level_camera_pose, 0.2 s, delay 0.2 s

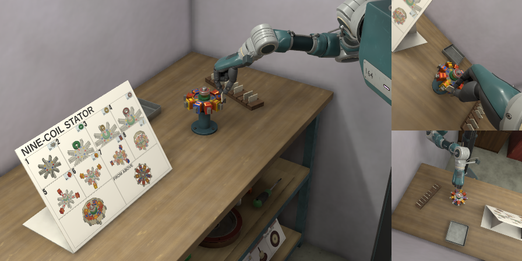R 81 899 1583, -6 100 3, -93 -7 36, 0, tips 15 42 124, 16 55 125, 6 45 64, -10 42 58, -22 41 52. Base. Camera 1858, -1 55 83, 100 1 0
R520725646494600503407493536000t500500500i500500500m500500500r500500500l500500500 B500500500

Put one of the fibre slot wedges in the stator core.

R520725646493600503407492536000t501507498i501493498l501499501
